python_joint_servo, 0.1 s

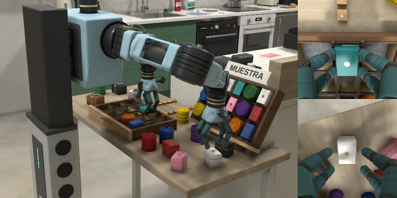R joints 77 91 -102 127 -105 70 52, 331 -357 86, 0 0 -100, -97 24 0, 48, tips 19 -32 131, 19 31 131, -19 32 131, -19 -32 131. L joints 85 38 -112 116 -105 70 -9, 371 111 65, -1 1 -100, 0 -100 -1, 34, tips 19 24 130, 19 -26 131, -19 -25 131, -19 25 130. Torso joints 702. Base. Camera -555 -1282 662, 53 79 -32, 83 -55 1
right.servo_j([1.343, 1.590, -1.785, 2.209, -1.838, 1.216, 0.909])
right.gripper.move(0.048)
right.move_thumb(0.019, -0.032, 0.131)
right.move_index(0.019, 0.031, 0.131)
right.move_middle(-0.019, 0.032, 0.131)
right.move_ring(-0.019, -0.032, 0.131)
left.servo_j([1.486, 0.661, -1.959, 2.018, -1.834, 1.220, -0.156])
left.gripper.move(0.034)
left.move_thumb(0.019, 0.024, 0.130)
left.move_index(0.019, -0.026, 0.131)
left.move_middle(-0.019, -0.025, 0.131)
left.move_ring(-0.019, 0.025, 0.130)
torso.move(0.702)
base.move(0.000, 0.000, 0.000)

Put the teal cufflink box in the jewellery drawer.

right.move_index(0.019, 0.032, 0.131)
right.move_middle(-0.019, 0.031, 0.131)
left.servo_j([1.485, 0.661, -1.960, 2.017, -1.837, 1.218, -0.156])
left.gripper.move(0.032)
left.move_thumb(0.019, 0.025, 0.130)
left.move_index(0.019, -0.027, 0.131)
left.move_middle(-0.019, -0.026, 0.131)
left.move_ring(-0.019, 0.026, 0.130)
